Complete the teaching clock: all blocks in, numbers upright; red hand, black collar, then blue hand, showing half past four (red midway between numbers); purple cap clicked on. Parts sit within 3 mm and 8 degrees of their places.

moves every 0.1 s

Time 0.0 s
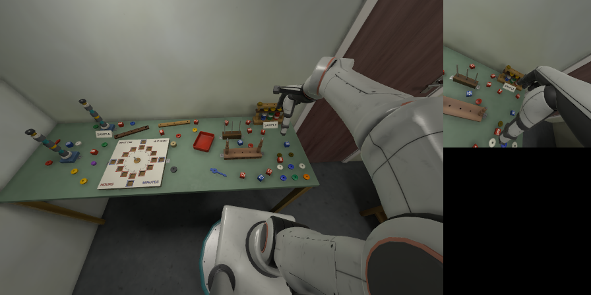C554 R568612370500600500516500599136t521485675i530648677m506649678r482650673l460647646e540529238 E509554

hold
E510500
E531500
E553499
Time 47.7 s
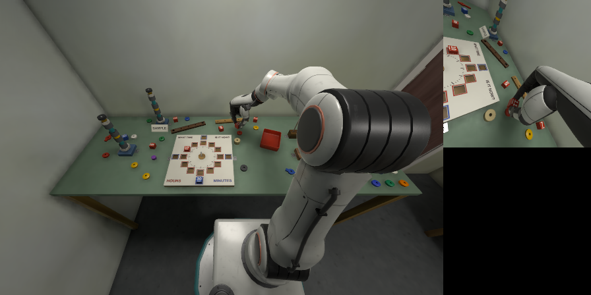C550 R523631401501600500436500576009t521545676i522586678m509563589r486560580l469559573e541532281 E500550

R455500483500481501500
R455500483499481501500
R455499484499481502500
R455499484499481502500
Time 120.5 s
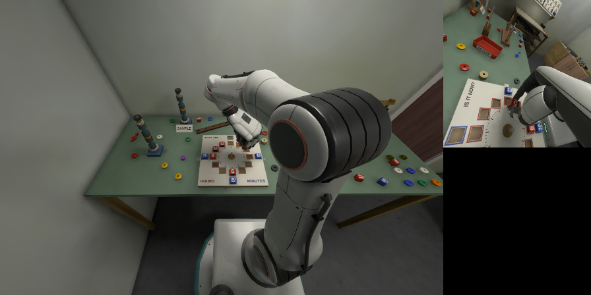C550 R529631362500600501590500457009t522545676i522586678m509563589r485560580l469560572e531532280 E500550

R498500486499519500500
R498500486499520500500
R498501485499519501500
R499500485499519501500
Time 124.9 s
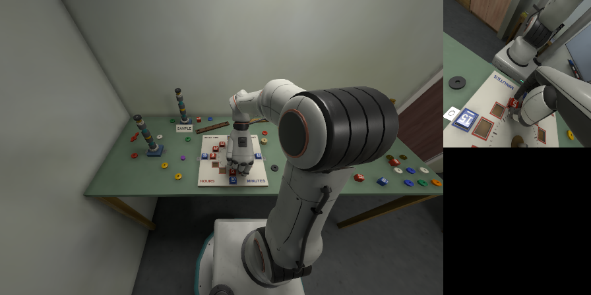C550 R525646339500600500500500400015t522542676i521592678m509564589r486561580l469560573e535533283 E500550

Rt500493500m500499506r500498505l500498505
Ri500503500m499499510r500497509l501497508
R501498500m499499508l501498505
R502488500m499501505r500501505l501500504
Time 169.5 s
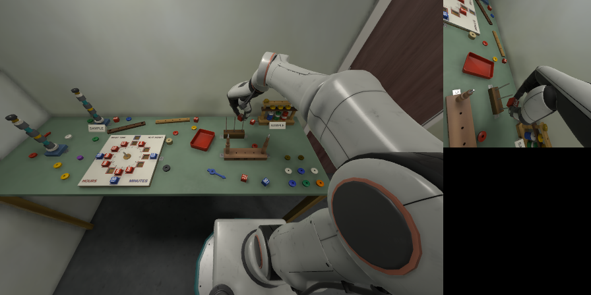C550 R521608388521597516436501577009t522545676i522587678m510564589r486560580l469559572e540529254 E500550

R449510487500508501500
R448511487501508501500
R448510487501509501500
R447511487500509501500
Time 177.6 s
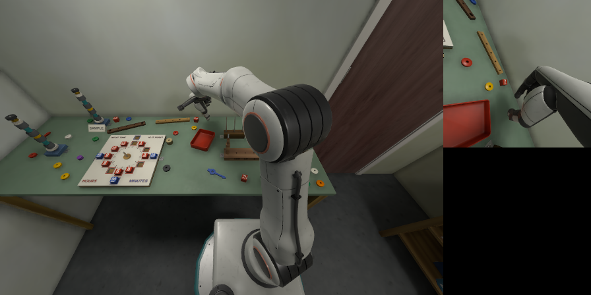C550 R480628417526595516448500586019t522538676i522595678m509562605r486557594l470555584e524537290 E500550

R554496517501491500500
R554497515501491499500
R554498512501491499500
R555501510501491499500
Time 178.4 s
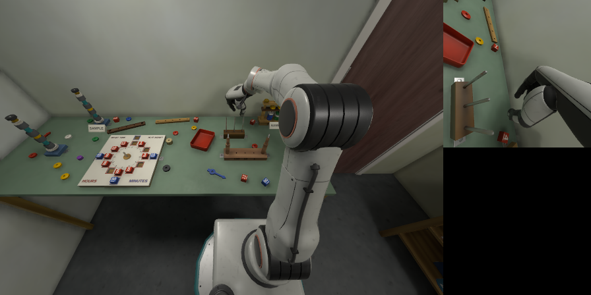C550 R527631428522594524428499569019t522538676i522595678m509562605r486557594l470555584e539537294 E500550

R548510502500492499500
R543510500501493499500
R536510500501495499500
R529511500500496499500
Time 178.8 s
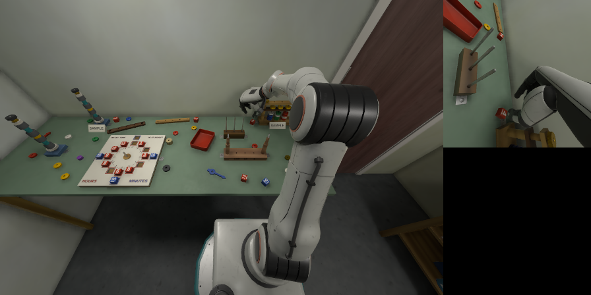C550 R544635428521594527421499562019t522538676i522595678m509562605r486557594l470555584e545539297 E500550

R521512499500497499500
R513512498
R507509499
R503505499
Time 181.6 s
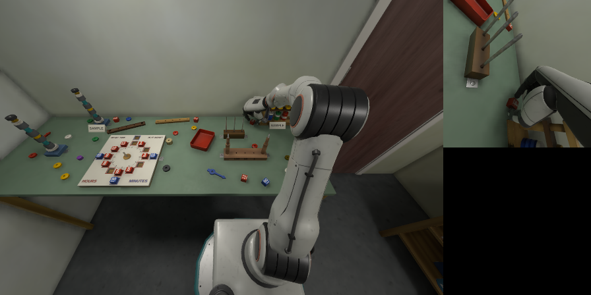C550 R549649428520594527420500560019t522538676i522595678m509562605r486557594l470555584e548542303 E500550

Ri500495500
Rt500503500i500495500
Rt500503500i500495500
Ri500495500
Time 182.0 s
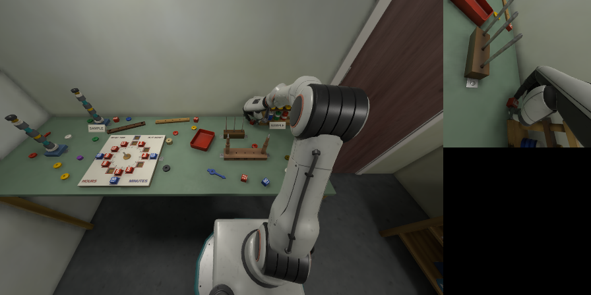C550 R549649428520594527420500560012t522543676i522590678m509562605r486557594l470555584e548542303 E500550

Rt499503500i500495500
Rt500501500i500497499
R501500499t500507498i501493497m500500497r500500497l500501498
Rt501513497i502488496m500499495r500500496l501500496
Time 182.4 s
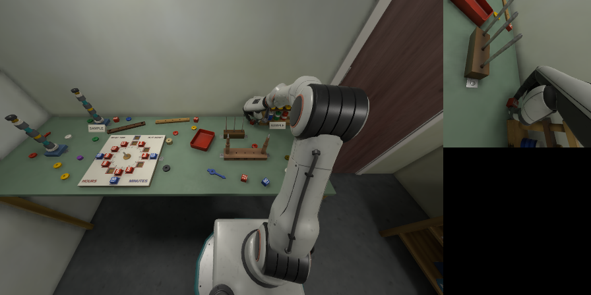C550 R549649428520594528420500560010t521543677i522587678m509562605r486557594l470555584e548542303 E500550

Rt501515496i502487496m500500495r500500496l501501496
R500499499i502487496m500500495r500500496l501501496
Ri502486496m500500495r500500496l501501496
Rt502514496r500500496
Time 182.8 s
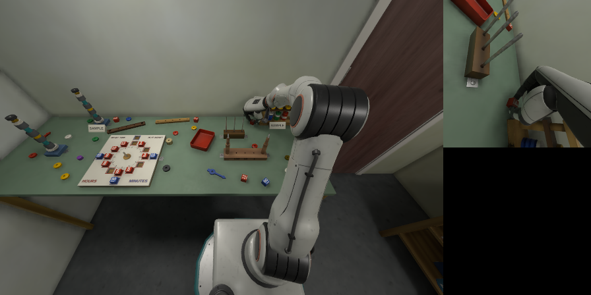C550 R549649428520594527420500560008t521545676i522586678m509562598r486557588l471556579e548542303 E500550

R500498499m500500496r499501496l500501497
R500491499m500500496r499501496l500501497
R498482499
R489471498500498500500m500500496r500501496l500501497
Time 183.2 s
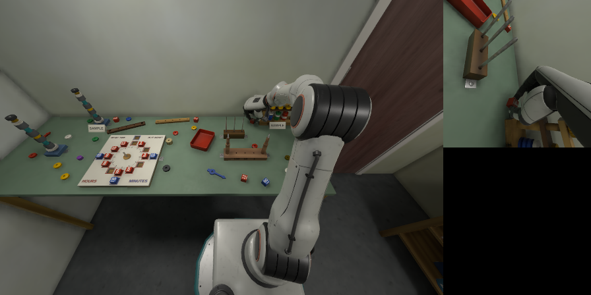C550 R549645428520594528420500560008t522545676i522587678m509562593r486558583l470558575e548541302 E500550

R477466496500496500500
R464468493500495500500m500501497l500501498
R456475491499494500500m500502498r500502498l500501499
R453479489499493500500
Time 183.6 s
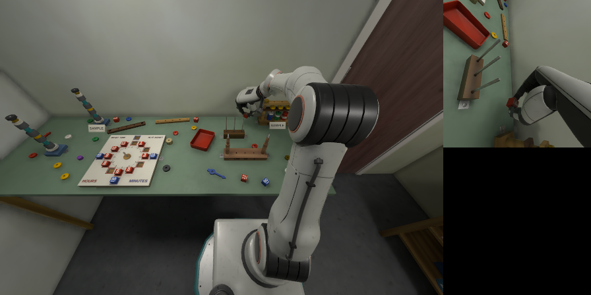C550 R534633426518594529416500554009t522545676i522587678m510563590r486559580l469559572e544538296 E500550

R453478488500492500500
R454478486500492500500
R454478485500492501500
R455479484500492501500
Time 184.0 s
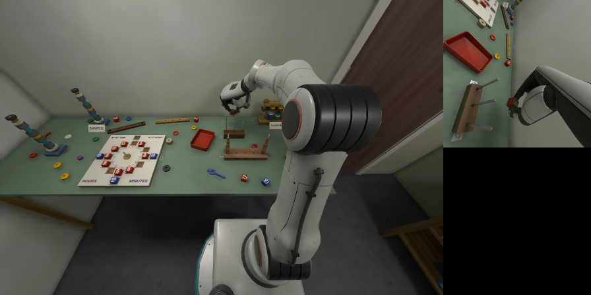C550 R513623420516594531410501543009t522545676i522587678m510564589r486560580l469559572e539535290 E500550

R455480483500493501500
R454485481500492501500
R454492478499492501500
R453500476499492501500
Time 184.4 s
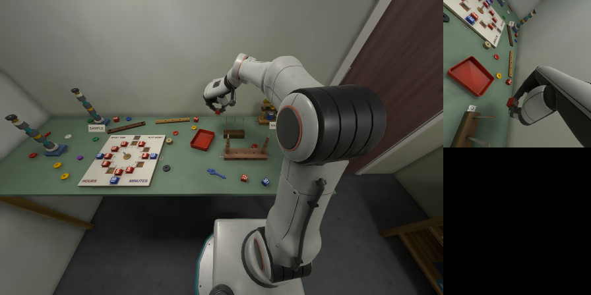C550 R493617412512594532405501533009t522545676i522587678m510564589r486560580l469559572e535534286 E500550

R455506475500492501500
R455509473500491501500
R456509472500491501500
R457509470500492501500
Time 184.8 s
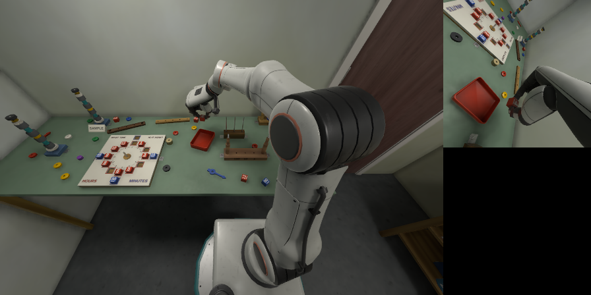C550 R475620403508594534402501522009t522545676i522587678m510564589r486560580l469559572e532533282 E500550

R458509469500492501500
R461508470499492501500
R465508471499492501500
R469507472500493501500
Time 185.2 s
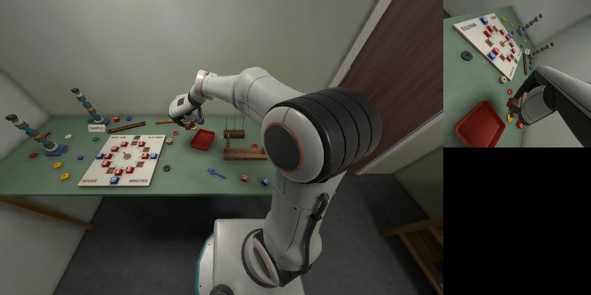C550 R455625389504594534400501509009t522545676i522587678m510564589r486560580l469559572e529532280 E500550

R473506475500494501500
R479504480500496501500
R483504483499496501500
R488503486499497501500
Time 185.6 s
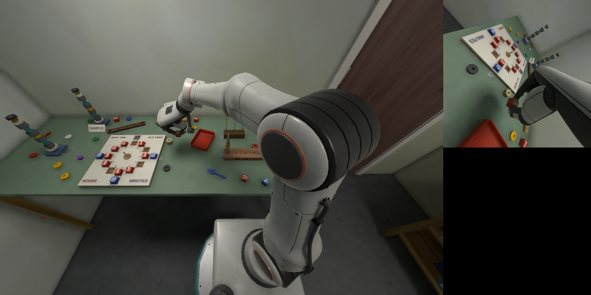C550 R444628379501594535400501502009t522545676i522587678m510564589r486560580l469559572e528532278 E500550

R491502490500498501500
R496499495
hold
R501499499
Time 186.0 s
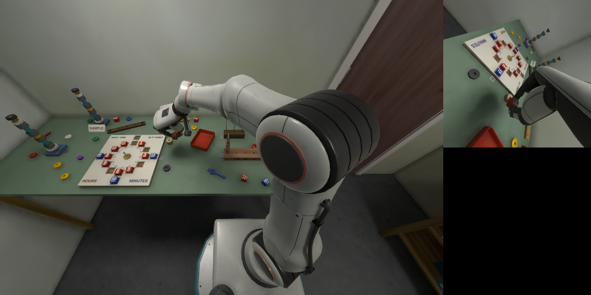C550 R442628377500594535400500500009t522545676i522587678m510564589r486560580l469559572e527532277 E500550

hold
hold
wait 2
R502499500
hold
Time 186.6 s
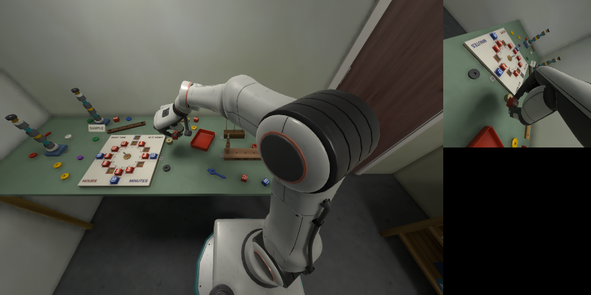C550 R442628377500594534400500500009t522545676i522587678m510564589r486560580l469559572e527532277 E500550

hold
hold
B498503500
B493511500
B485523500
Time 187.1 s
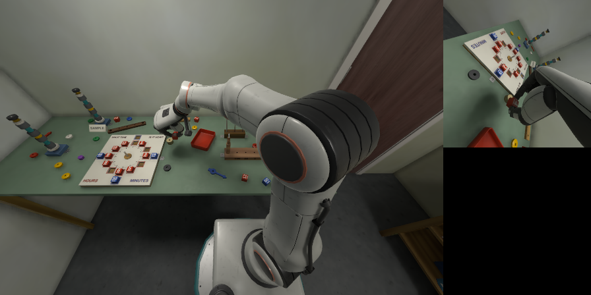C550 R442629377500594534400500500009t522545676i522587678m510564589r486560580l469559572e527532277 E500550

B477534500
B471542499
B467547499
B466549500
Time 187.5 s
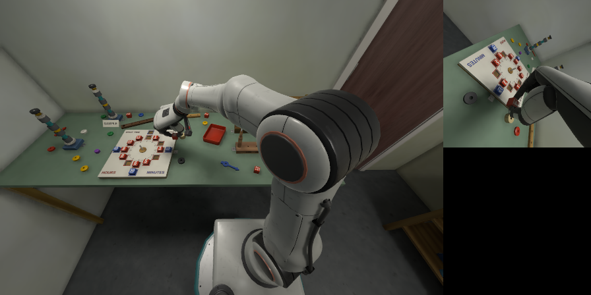C550 R442628377500594534400500500009t522545676i522587678m510564589r486560580l469559572e525532275 E500550

B467548500
B470544500
B474538500
B480529500
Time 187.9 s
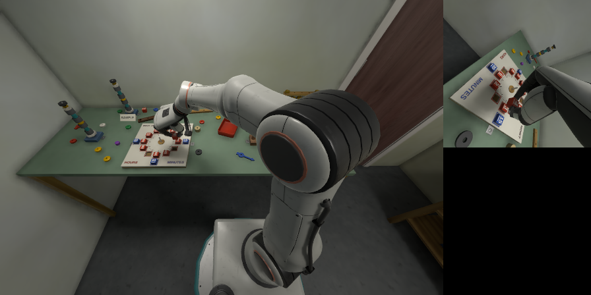C550 R442628377500594535400500500009t522545676i522587678m510564589r486560580l469559572e528532278 E500550

B487518499
B495507500
hold
hold
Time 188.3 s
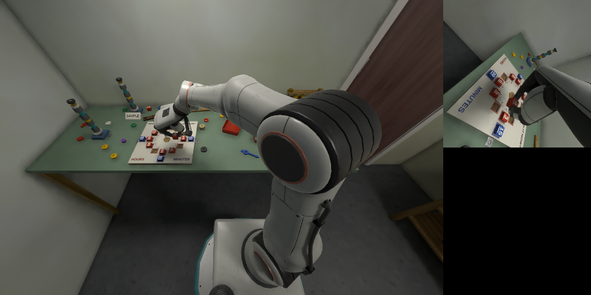C550 R442628377500594535400500500009t522545676i522587678m510564589r486560580l469559572e528532277 E500550

hold
hold
hold
hold
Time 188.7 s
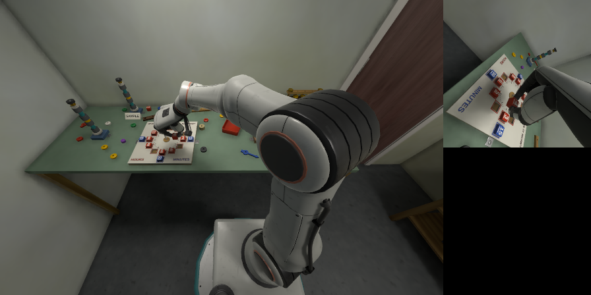C550 R442628377500594534400500500009t522545676i522587678m510564589r486560580l469559572e528532277 E500550

R503509498
R506519498
R506524498
R503522499
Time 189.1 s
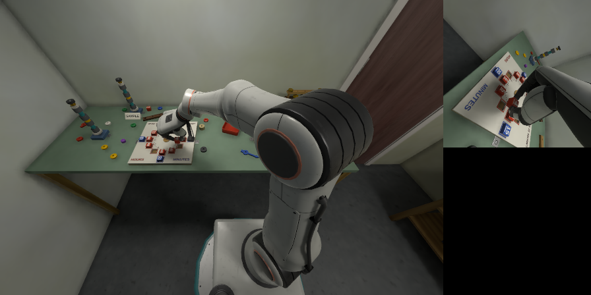C550 R443637376500594534400500500009t522545676i522587678m510564589r486560580l469559572e527532279 E500550

R502520499
R502514499
R502506499
hold
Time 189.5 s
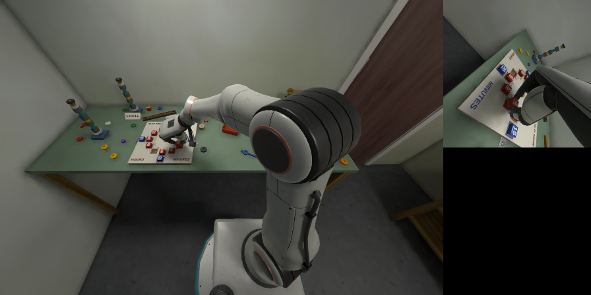C550 R444642376500594534400500500009t522545676i522587678m510564589r486560580l469559572e526533281 E500550

hold
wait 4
R500503500
R499506501
R499505501
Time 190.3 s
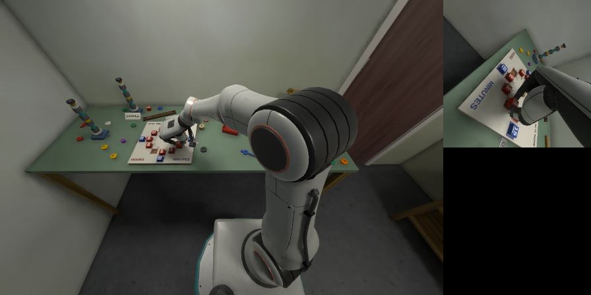C550 R443643377500594534400500500009t522545676i522587678m510564589r486560580l469559572e525534282 E500550

R500503500
R501503499
R501503499
R501503500
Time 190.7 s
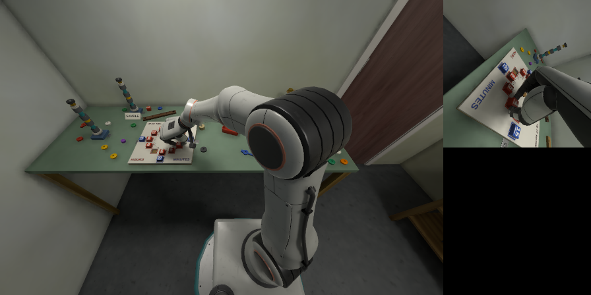C550 R443645377500594534400500500009t522545676i522586678m510564589r486560580l469559572e525534283 E500550

R501503499
R501502499
hold
hold
Rt502507498i501493498
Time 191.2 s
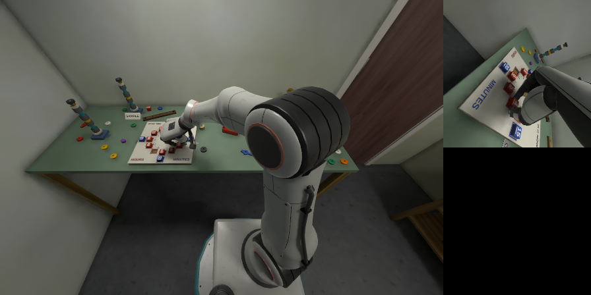C550 R443646377500594535400500500009t522545676i522586678m510564589r486560580l469559572e524534283 E500550

R501499500t501500500i500499500
Rt500499500i500501500
R501499499t500499500i500502500
R501499499t500498500i500502500
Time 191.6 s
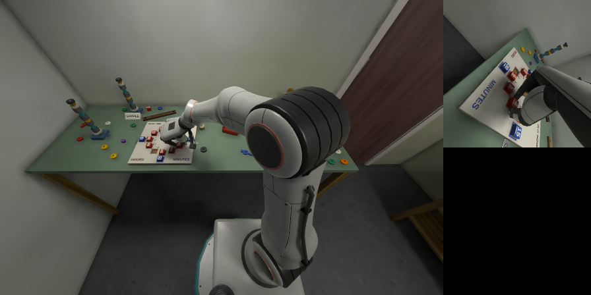C550 R443646377500594534400500500012t522543676i522589678m510564589r486560580l469559572e524534283 E500550

Rt500497500i500503500
Rt499491500i499510500m500497504r500500504l501498504
Ri499512500m500499505r500498505l500498504
Rt500495500i500507500m499499511r500496506l501497508
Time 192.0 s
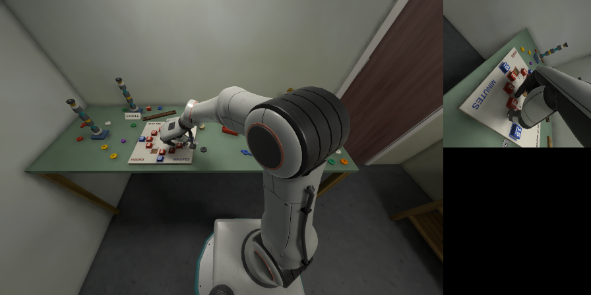C550 R443646377500594534400500500025t521535676i521599678m510562593r486559584l469557576e524534283 E500550

R501498500m499499510r500498507l501498506
R502490499i500499500m500500505l500500505
R504479499499500500500m500500503r500501505l500500504
R516472498498501500500m500500503r500500503
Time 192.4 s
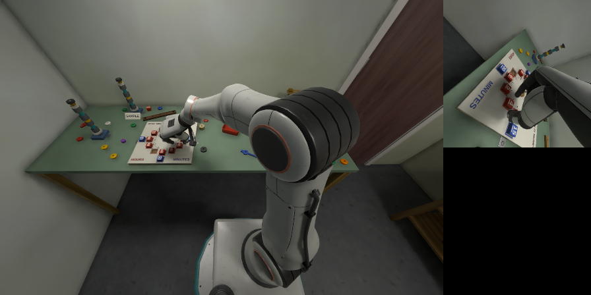C550 R445640377500594534400500500025t521534676i521600678m509562601r486557591l469556583e526533281 E500550

R532472496497502500500i500499500m500500503r500500503
R544477494497503500500m500500503r500500503l501500501
R550483494496504500500m500501502
R553490493495504500500
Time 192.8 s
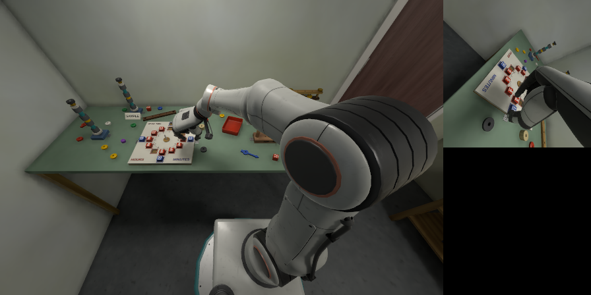C550 R464631374500596529400499505025t521534676i522599678m509562605r486557594l470556584e533530272 E500550

R553495493495504499500
R555498493495504499500
R555499493495504499500
R554500493495504499500
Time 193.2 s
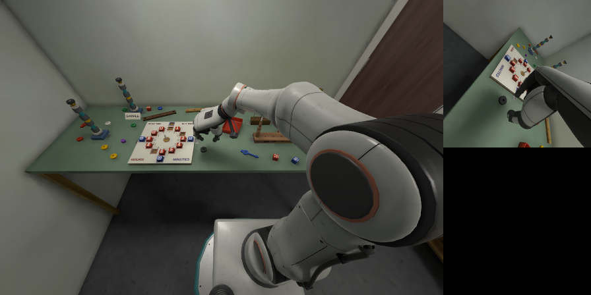C550 R484631372501597524400498510025t521534676i522599678m509562605r486557594l470556584e538529264 E500550

R554500493494504499500
R554500494494504499500
R555500494495504499500
R555500493495504499500
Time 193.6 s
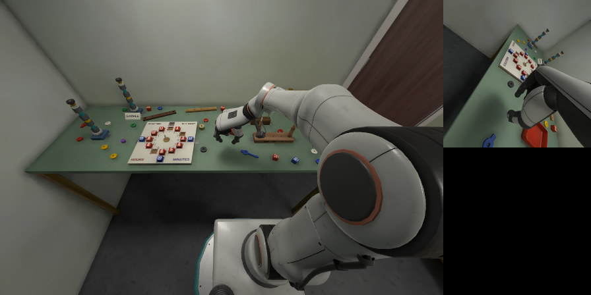C550 R510630368501599517401498516025t521534676i522599678m509562605r486557594l470556584e540529261 E500550

R555500493495504499500
R555501493495504499500
R554501493494504499500
R555501493494504500500
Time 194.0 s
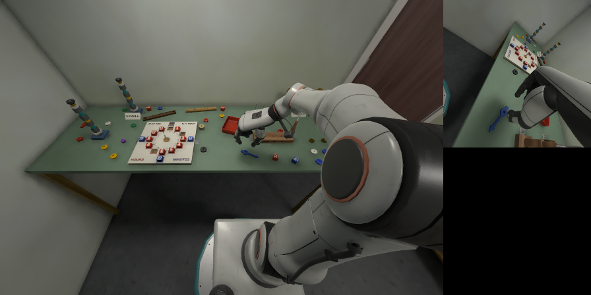C550 R534631365501599510402499522025t521534676i522599678m509562605r486557594l470556584e541529263 E500550

R555501494495504500500
R553504494495504499500
R550507494495503499500
R544510495496503500500
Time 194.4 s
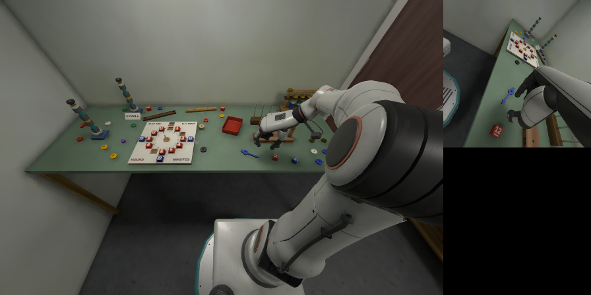C550 R556633362500600504404499527025t521534676i522599678m509562605r486557594l470556584e545530269 E500550

R539510495496503500500
R531511496497502499500
R523512497498501499500
R515512498498501499500
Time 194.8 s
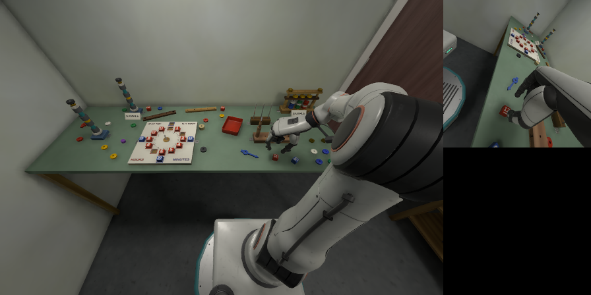C550 R568638360499600501405499530025t521534676i522599678m509562605r486557594l470556584e551531275 E500550

R510511498
R505507499
hold
hold
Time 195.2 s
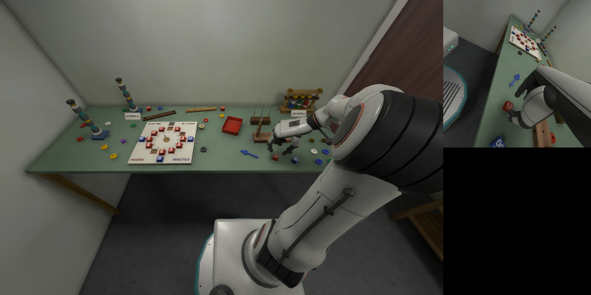C550 R570640360500600500405500531025t521534676i522599678m509562605r486557594l470556584e552532277 E500550

hold
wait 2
R499500500
hold
hold
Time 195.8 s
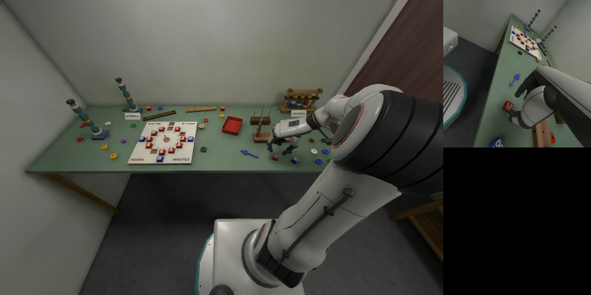C550 R570640360500600500405500531025t521534676i522599678m509562605r486557594l470556584e552532277 E500550

hold
R499509498t500504500i500496500
R499519497t500503500r499500499
R499521498t500501500i500498500r499500500
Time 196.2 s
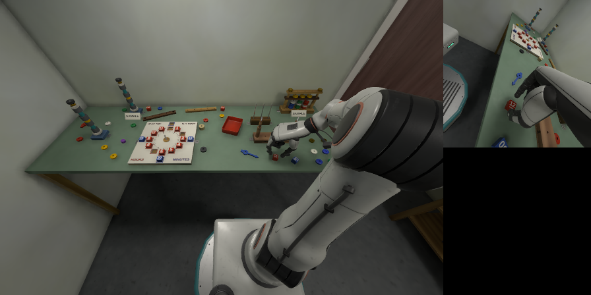C550 R570646360500600499405500531020t522537676i522596678m509562605r486557594l470556584e553532278 E500550

R500516499t500501500i500497500
R500509499t500507499i500492498m500500497r500500497l500500498
R500502499t500501500i500498500m500500501r501500500l500499500
Ri499501500
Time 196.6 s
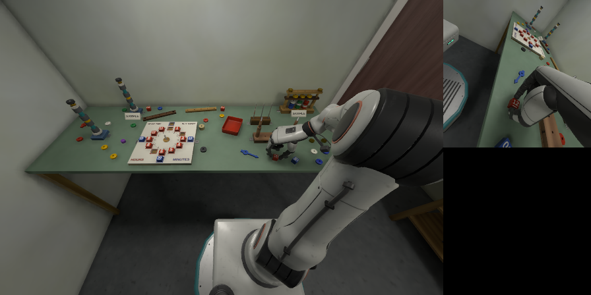C550 R570649359500600499405500531014t522541676i522591677m509562603r486557592l470556583e554533280 E500550

Rr500500502
Rt500501500i500498500
Rt500504500i500495500
hold
Rt500504500i500495500
